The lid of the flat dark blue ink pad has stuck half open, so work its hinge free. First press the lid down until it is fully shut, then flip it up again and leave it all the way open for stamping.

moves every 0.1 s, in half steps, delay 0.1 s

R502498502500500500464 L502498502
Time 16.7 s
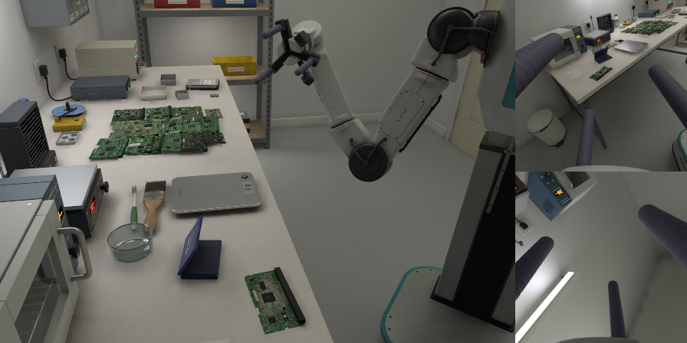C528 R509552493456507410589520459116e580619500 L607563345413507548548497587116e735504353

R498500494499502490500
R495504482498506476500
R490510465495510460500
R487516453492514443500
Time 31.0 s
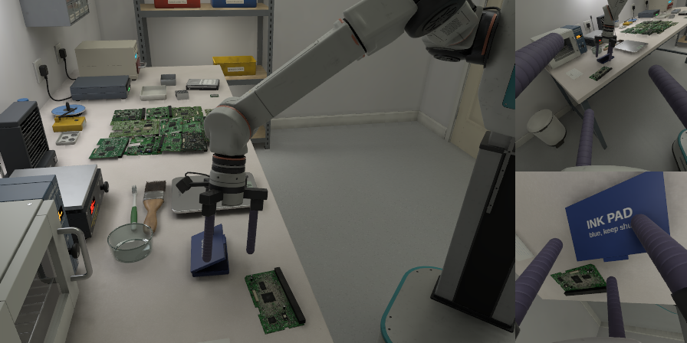C528 R484625409492595470444521581095e569507437 L607563345413507548548497587116e735504354

Re474482528
R502498502500500500485e474484528
R504496498503500508500e497484512
R508492497509500523500
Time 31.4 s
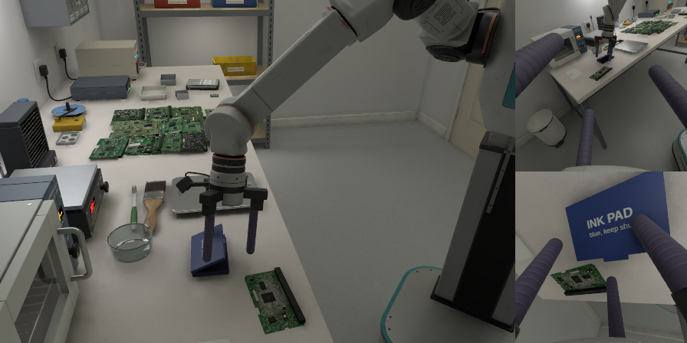C528 R484625409492595470444521581095e563501444 L607563345413507548548497587116e735504354

R510488495510500531500
R506488494512502533500
R502492496512504533500e550500465
R498496496512502533500e546504469
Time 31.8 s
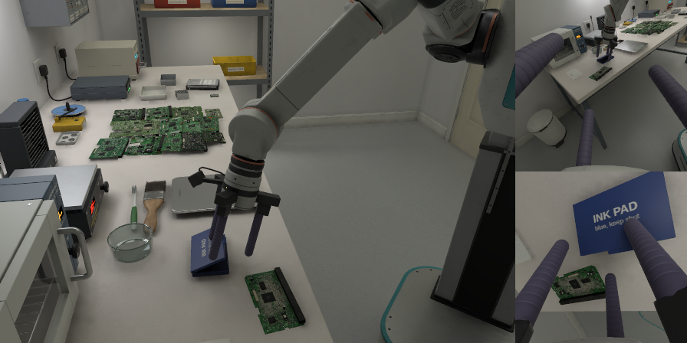C528 R485623408473594477442503582080e573496438 L608563345413507548548497587116e735504354

R494496494512502533500
R492498493512502533500
R490500493512502533500
R488500493510502533500
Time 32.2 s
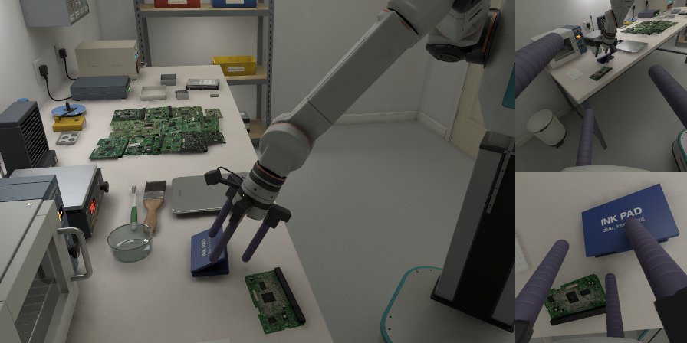C528 R484623406450586486446481582080e583498431 L607563345413507548548497587116e735504354

R488498493507502522500
R486496499503500510500
R484488501
R484478505e511516491
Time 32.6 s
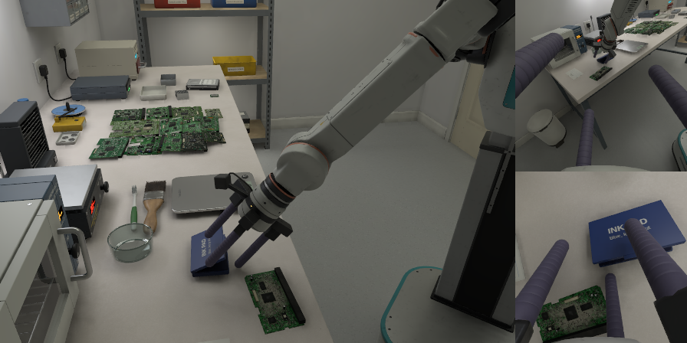C528 R481622404437577492451468581080e591505425 L608563345413507548548497587116e735504354

R478468503e513516491
R466458500e507518492
R450462497500500496500e490530493
R434470494501500490500e466544498
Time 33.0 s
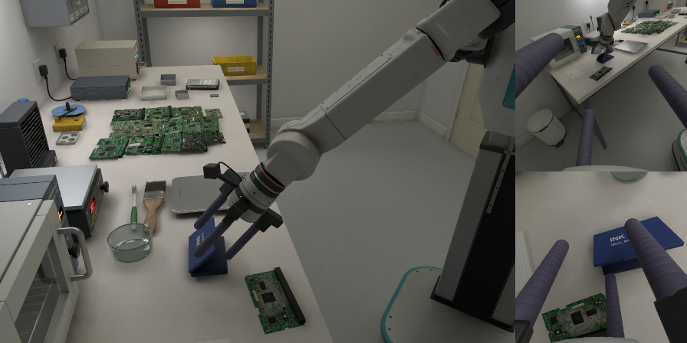C528 R475616403436577491451468581080e593507424 L608563345413507548548497587116e735504354

R426488493501500486500e443554506
R426508493501500486500e427560515
R434524496503500488500e429570517
R446532496501500488500
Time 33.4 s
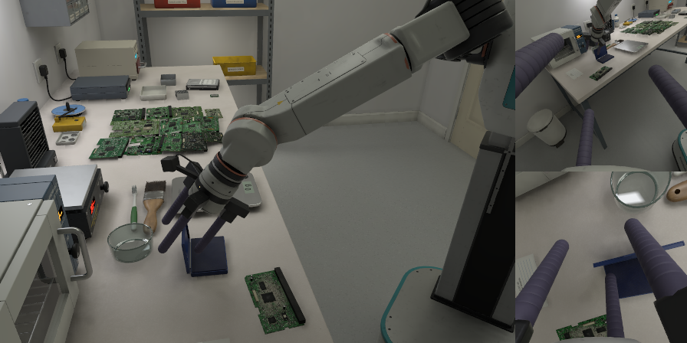C528 R460613401444583493448472581080e582516426 L608563345413507548548497588116e735504354

R464532498501500490500
R478526501
R490516499498500498500
hold
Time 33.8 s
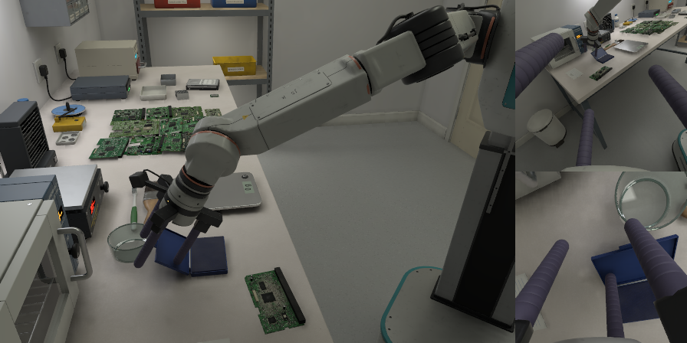C528 R451621401450587494446474580080e571528430 L607563345413507548548497588116e735504354

hold
hold
hold
R504494502
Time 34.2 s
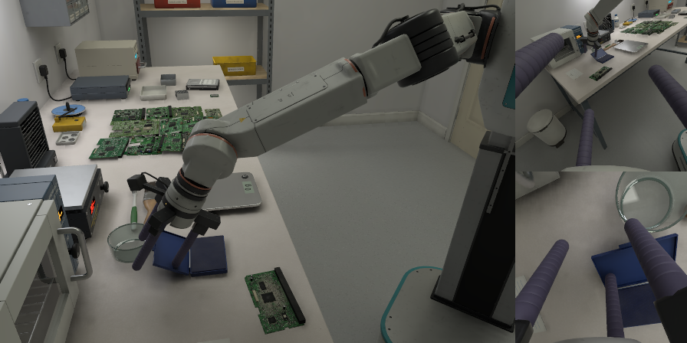C528 R451621400451587494446475581080e570529430 L608563345413507548548497587116e735504354

R510486505500498500500
R528464508500496496500
R549442511500496494536
R563436516501498492500
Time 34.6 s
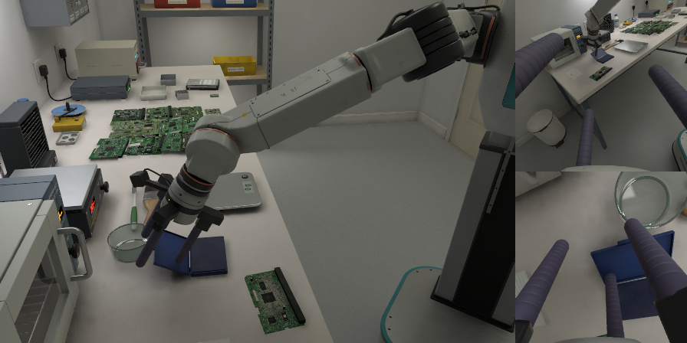C528 R453618401452587493445476580080e572524429 L607564345413507548548497587116e735504354

R570444525503500490500
R572452529503500490500e546440495
R576460531503500490500e548440499
R580466531503500488500
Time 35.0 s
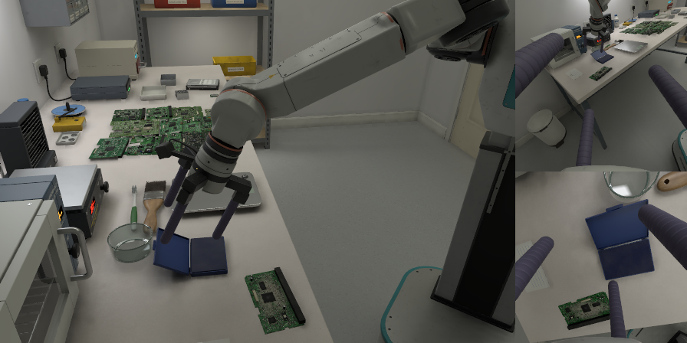C528 R468606405457590493442478579116e584508427 L608563345413507548548497587116e735504354

R580470531503500488500e546448505
R572476529501502490500e531446514
R560482526501502490500e523462512
R535490518503500492500
